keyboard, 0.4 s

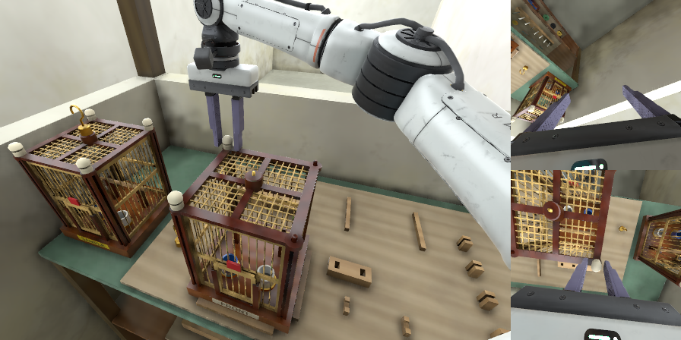R -62 277 474, 0 100 0, -94 0 35, 38. L -461 158 -3, -36 87 35, -70 0 -71, 128. Base. Head -25 37. Camera 588, 0 60 80, 100 0 0

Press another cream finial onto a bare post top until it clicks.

R> d1 r16 s1 z6
